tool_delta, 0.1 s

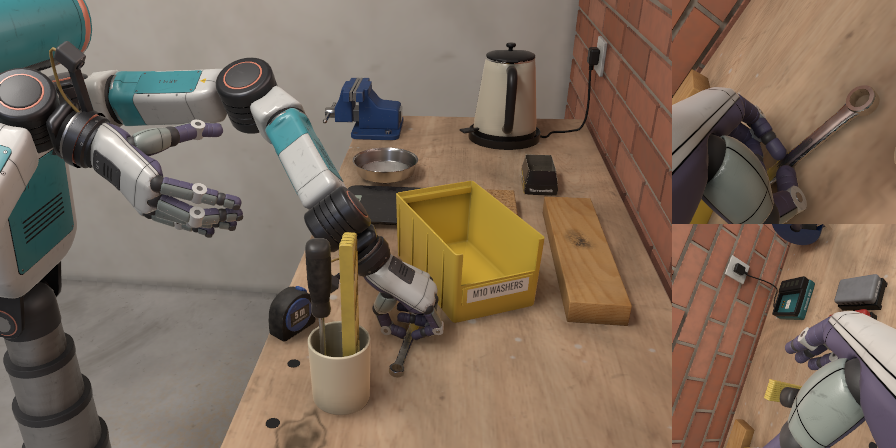R -136 280 691, 91 15 38, 27 46 -84, 93, tips 15 -10 122, 21 103 119, 4 105 123, -13 105 119, -28 101 98. L 90 619 823, 3 99 12, -96 0 29, 0, tips 18 -36 104, 19 -58 103, 7 -35 83, -8 -31 75, -18 -31 67. Camera 616, -2 46 89, 100 3 0

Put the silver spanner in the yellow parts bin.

R500499500500500500500 L499501490500500500501t500497499i501503498m500501496r500501496l501501498
